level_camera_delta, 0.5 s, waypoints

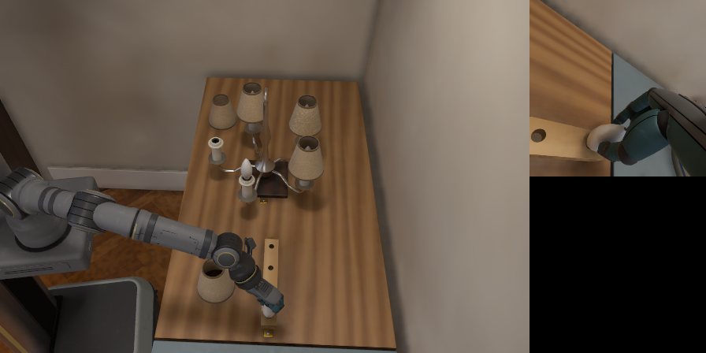R 19 1084 513, 0 100 1, 85 0 -53, 13, tips 13 20 104, 13 55 105, 6 36 57. Base. Camera 1165, 0 76 65, 100 -1 0

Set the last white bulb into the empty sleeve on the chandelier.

R493429521500501500487t501511497i501489497m500500496 B500500500
